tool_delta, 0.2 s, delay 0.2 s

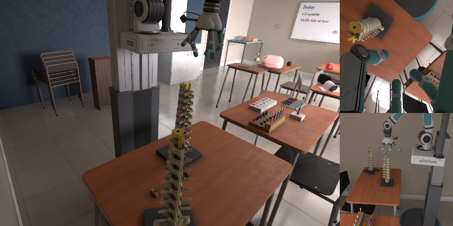R 143 134 827, -4 100 3, 91 2 41, 50, tips 0 -33 147, 112 -36 130, 19 27 146, -20 27 146, -113 -36 130. Base. Camera 574, 2 44 90, 100 -5 0

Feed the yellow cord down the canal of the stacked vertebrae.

R524526496499501500500t500500500i500500500m500500500r500500500l500500500 B500500500
